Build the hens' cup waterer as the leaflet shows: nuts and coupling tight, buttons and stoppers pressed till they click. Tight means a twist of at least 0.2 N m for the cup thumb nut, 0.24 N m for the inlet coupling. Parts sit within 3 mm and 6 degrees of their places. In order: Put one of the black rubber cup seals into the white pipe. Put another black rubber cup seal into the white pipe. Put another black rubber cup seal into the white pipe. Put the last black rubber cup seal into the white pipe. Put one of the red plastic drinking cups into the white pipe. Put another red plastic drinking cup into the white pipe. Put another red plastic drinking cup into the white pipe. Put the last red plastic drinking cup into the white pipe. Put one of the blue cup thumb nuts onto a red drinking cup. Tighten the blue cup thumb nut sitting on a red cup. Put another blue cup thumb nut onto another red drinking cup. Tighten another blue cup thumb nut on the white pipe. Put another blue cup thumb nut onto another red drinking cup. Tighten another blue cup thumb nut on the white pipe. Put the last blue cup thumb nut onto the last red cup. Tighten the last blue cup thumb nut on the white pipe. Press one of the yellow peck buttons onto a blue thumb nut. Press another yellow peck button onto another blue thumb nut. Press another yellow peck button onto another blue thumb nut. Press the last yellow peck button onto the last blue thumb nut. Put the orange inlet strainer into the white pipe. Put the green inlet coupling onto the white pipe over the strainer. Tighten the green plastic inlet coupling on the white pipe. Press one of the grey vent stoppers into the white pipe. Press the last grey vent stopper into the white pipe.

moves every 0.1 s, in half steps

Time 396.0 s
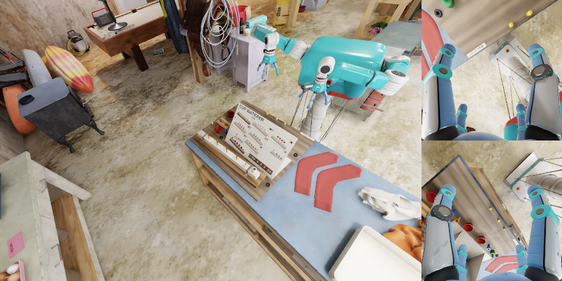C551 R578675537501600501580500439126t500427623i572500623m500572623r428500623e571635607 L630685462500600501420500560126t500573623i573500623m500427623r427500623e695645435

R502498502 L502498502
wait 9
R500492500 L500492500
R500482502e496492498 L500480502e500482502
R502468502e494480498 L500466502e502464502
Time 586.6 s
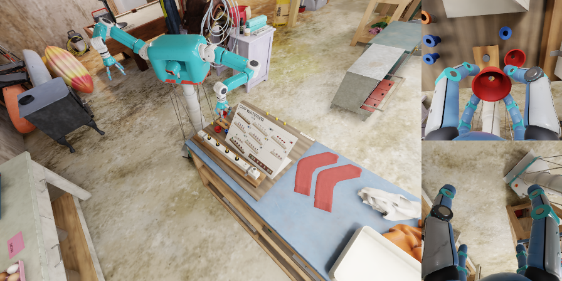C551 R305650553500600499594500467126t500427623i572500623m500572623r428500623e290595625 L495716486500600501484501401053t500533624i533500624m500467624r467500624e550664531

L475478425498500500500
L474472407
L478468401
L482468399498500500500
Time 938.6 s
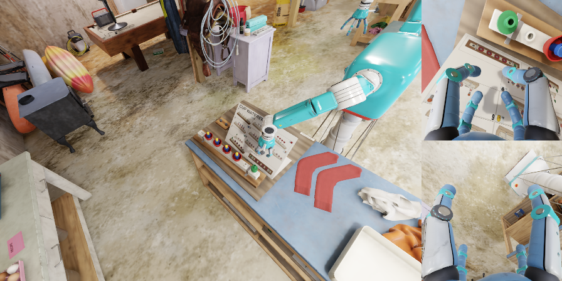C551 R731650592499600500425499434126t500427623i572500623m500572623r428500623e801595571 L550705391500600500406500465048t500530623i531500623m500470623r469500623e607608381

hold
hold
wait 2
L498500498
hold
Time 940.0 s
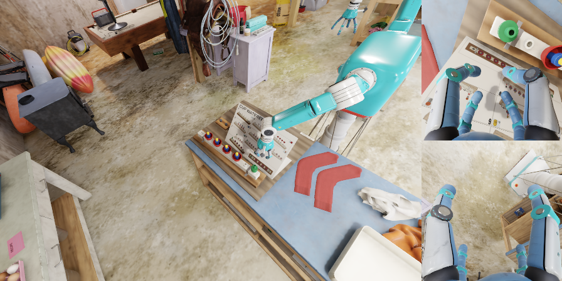C551 R715650601499600500430499429126t500427623i572500623m500572623r428500623e790595581 L548706387500600500409500458048t500530623i531500623m500470623r469500623e606609381

B513501531
L508494496 B509502511
R510494492 B515504498
L496500502500502500500 B525503495
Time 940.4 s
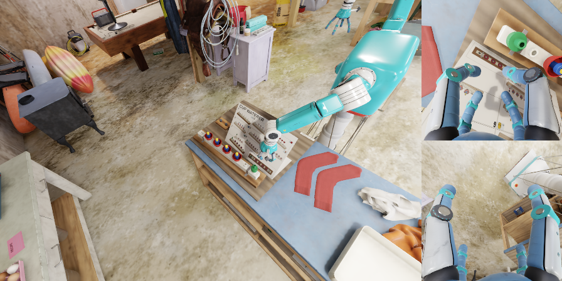C551 R709649604499600500433499426126t500427623i572500623m500572623r428500623e780595590 L549705384499600501411500454048t500530623i531500623m500470623r469500623e607608380

B534503491
B543503487
B552502482
B558501479
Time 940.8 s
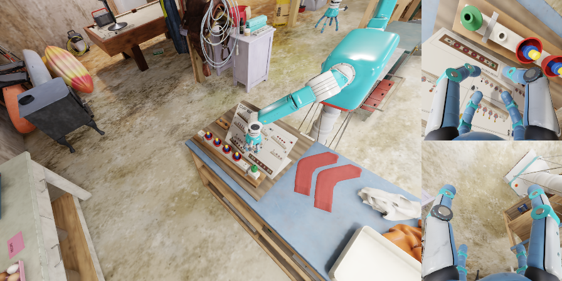C551 R695650618499600500431499427126t500427623i572500623m500572623r428500623e768595601 L531705402500600501410500457048t500530623i531500623m500470623r469500623e592608394

B562501480
R498500504 L498498504 B565500480
B566500478
L500498500 B565499480
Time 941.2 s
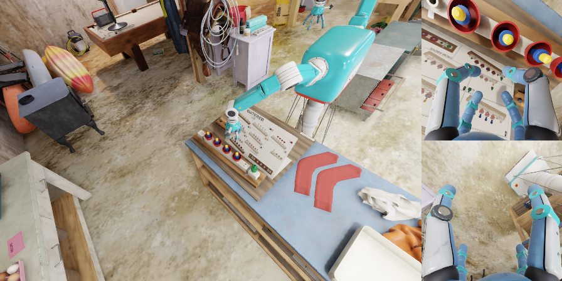C551 R679650638499600500428499430126t500427623i572500623m500572623r428500623e752595617 L506706428500600500408500461048t500530623i531500623m500470623r469500623e567608417

B562498482
B557498484
L504496496 B551497489
B543497492
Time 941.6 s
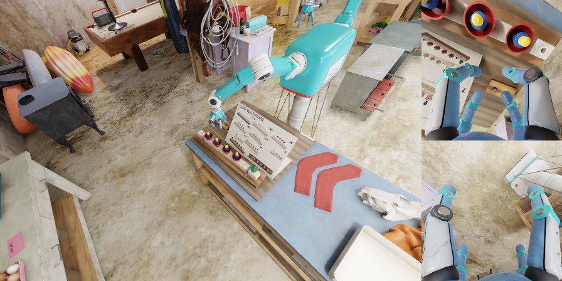C551 R668650654499600500425499434126t500427623i572500623m500572623r428500623e739595630 L485706454500600500406500466048t500530623i531500623m500470623r469500623e545608440

B533497498
B523496503
B512496505
hold
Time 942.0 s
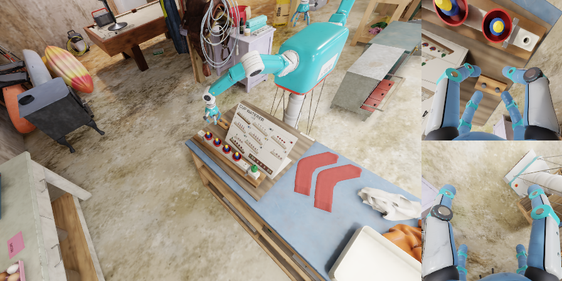C551 R663650660499600500424499434126t500427623i572500623m500572623r428500623e733595637 L479705461500600500406500466048t500530623i531500623m500470623r469500623e536608450

hold
L502498498
hold
hold
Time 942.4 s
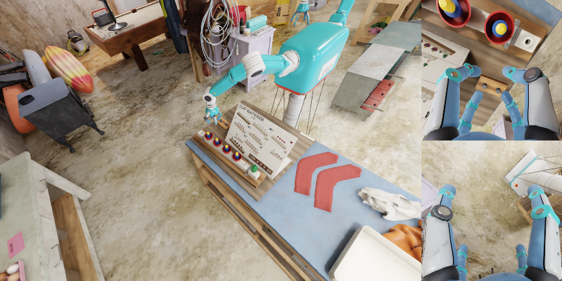C551 R663650660499600500425499434126t500427623i572500623m500572623r428500623e732595638 L479706460500600500406500466048t500530623i531500623m500470623r469500623e537608449

hold
hold
hold
hold
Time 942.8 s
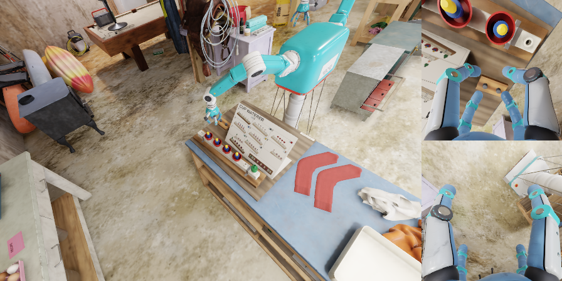C551 R663650660499600500425499434126t500427623i572500623m500572623r428500623e732595638 L480705459500600500406500465048t500530623i531500623m500470623r469500623e537608449

L500500504500498500500t500499500i499500500m500501500r501500500 B500500500
L505514522500486500500t500495500i495500500m500505500r505500500
L512530542500470500500
L517544563500450498500t500495500i495500500m500505500r505500500
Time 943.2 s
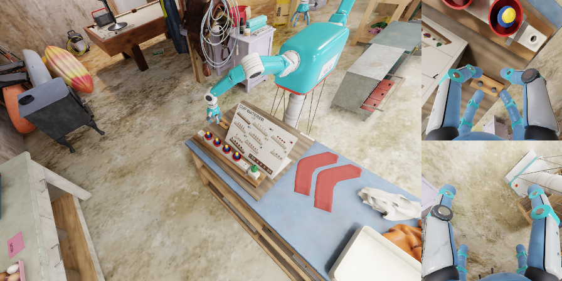C551 R663650660499600500425499434126t500427623i572500623m500572623r428500623e732595638 L481710466500600500413500451040t500526623i527500623m500473623r473500623e535610449

L519556579502436498500t500495500i495500500m500505500r505500500
L520560587502430500500t500497500i496500499m500505499r505500499
L522560587500428498500t500493497i489500496m500511496r511500496
L523560585500428498500t500498499i496500499m500504499r504500499
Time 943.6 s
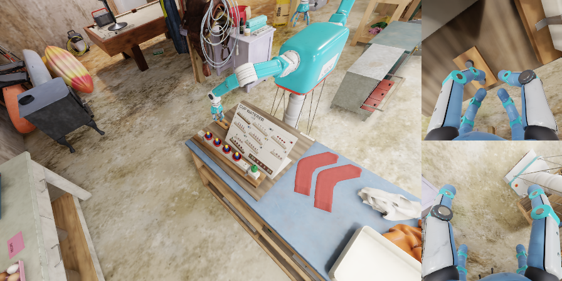C551 R663650660499600500425499434126t500427623i572500623m500572623r428500623e732595638 L485722482500600500444500417030t500522623i522500622m500479622r478500622e529621450

L521558583500430498500t500494498i491500497m500509497r509500497
L517546567500444500500t500501501i501500501m500499501r499500501
L512532548500460500500t500503502i504500502m500495502r496500502
L507514526502478500500t500504502
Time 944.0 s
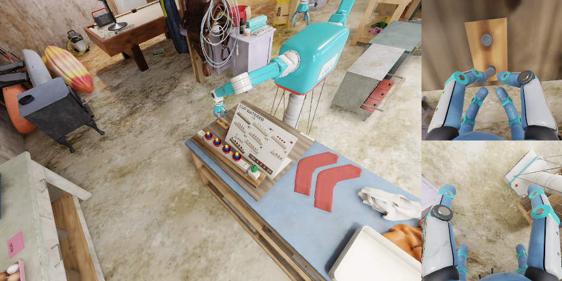C551 R663650660499600500425499434126t500427623i572500623m500572623r428500623e732595638 L489733497500600499482500402024t500520622i518500622m500482622r482500622e524634453

L502502508502492500500
hold
hold
L500512498
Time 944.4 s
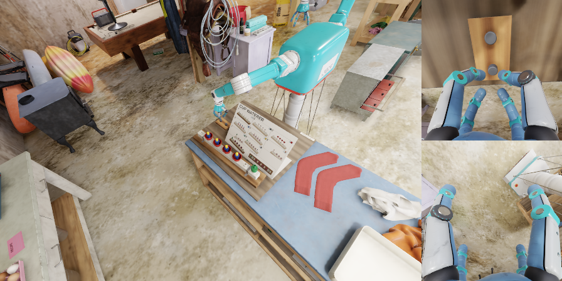C551 R663650660499600500425499434126t500427623i572500623m500572623r428500623e732595638 L489734498500600500486500401031t500522623i522500623m500478623r478500623e523635453

L500526496
L500534496
L500536496
L502532498
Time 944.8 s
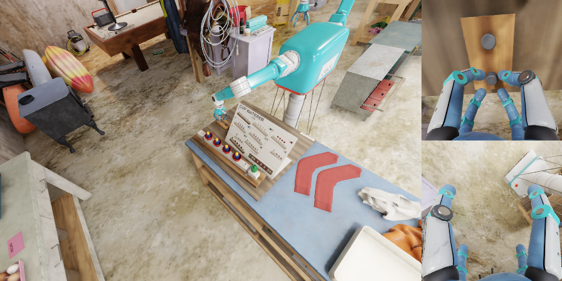C551 R663650660499600500425499434126t500427623i572500623m500572623r428500623e732595638 L489741498500600500485500401031t500522623i522500623m500478623r478500623e522640454

L500526500
L500514500
hold
hold
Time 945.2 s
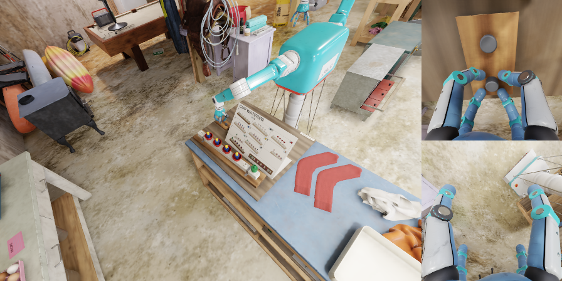C551 R663650660499600500425499434126t500427623i572500623m500572623r428500623e732595638 L489745498500600500485500401031t500522623i522500623m500478623r478500623e522643454

Lt500496500i496500500m500504500r504500500
Lt500489500i489500500m500512500r511500500
Lt500496499i495500498m500506498r505500498
Lt500495498i492500497m500508497r508500497
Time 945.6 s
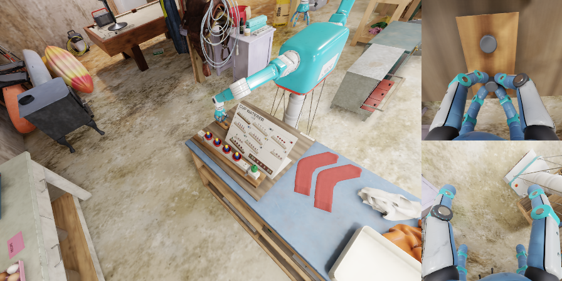C551 R663650660499600500425499434126t500427623i572500623m500572623r428500623e732595638 L489745498500600500486500401018t500516623i516500623m500484623r484500623e522643454

Lt500495498i492500497m500508497r508500497
Lm500507498
L500494500r507500498
L500474500m500507497r507500497
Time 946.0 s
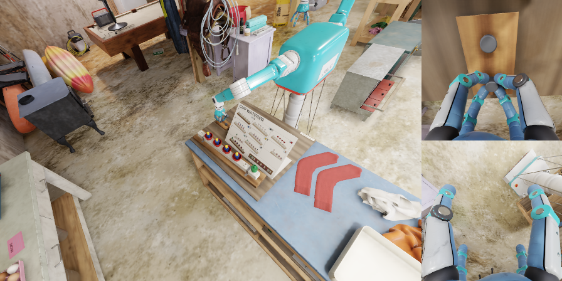C551 R663650660499600500425499434126t500427623i572500623m500572623r428500623e732595638 L489744498500600500486500401016t500514623i514500623m500485623r485500623e522643454

L500450498i493500497
L500426498
L500408494
L489404482
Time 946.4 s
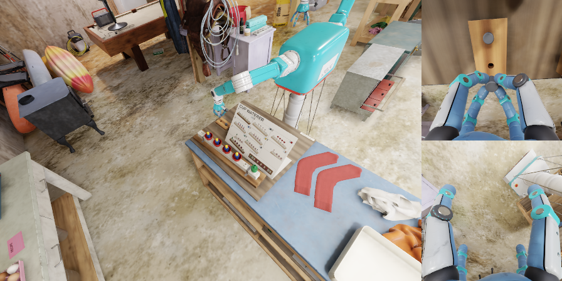C551 R663650660499600500425499434126t500427623i572500623m500572623r428500623e732595638 L488727497500600500486500401016t500514623i514500623m500485623r485500623e524632452

L477412469
L460430454500500500500
L447450438
L439470428
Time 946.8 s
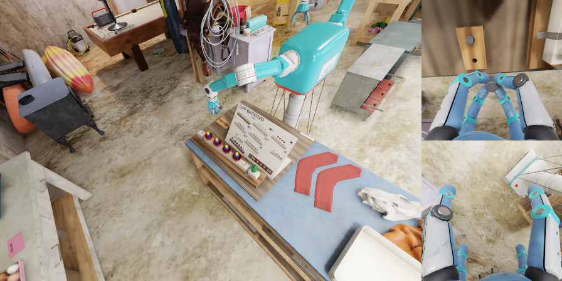C551 R663650660499600500425499434126t500427623i572500623m500572623r428500623e732595638 L480715488500600500486500401016t500514623i514500623m500485623r485500623e528621451

L435486425
L435496423
L435500423
L437506426
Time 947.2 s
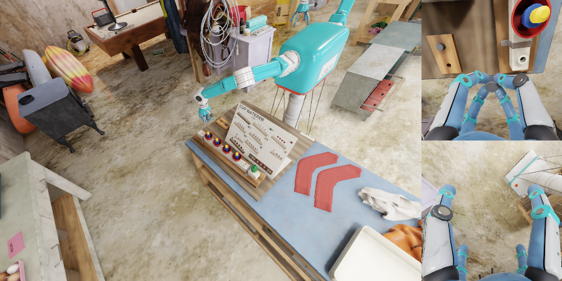C551 R663650660499600500425499434126t500427623i572500623m500572623r428500623e732595638 L464713469501600500486501401016t500514623i514500623m500485623r485500623e527626451

L443514430498500502500
L458522448
L475524469
L489516486
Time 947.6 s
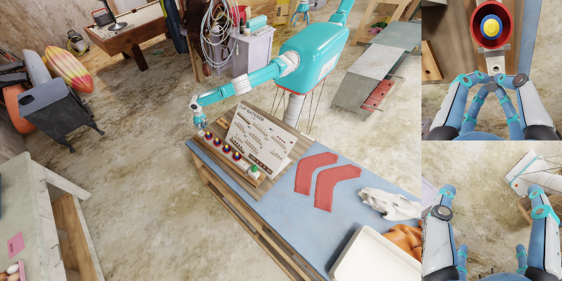C551 R663650660499600500425499434126t500427623i572500623m500572623r428500623e732595638 L456718460500600500486500401016t500514623i514500623m500485623r485500623e523636453

L498504494
L500498498
hold
hold
hold
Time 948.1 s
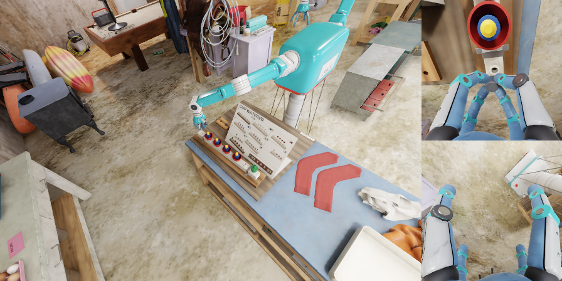C551 R663650660499600500425499434126t500427623i572500623m500572623r428500623e732595638 L456719459500600500486500401016t500514623i514500623m500485623r485500623e523637454

L498510494t500492496i487499494m500512494r513499494
L496522490t500487493i480499488m500519489r520499489
L496528492t500485491i478499486m500522487r523499486
L498524496i478499486r522499486
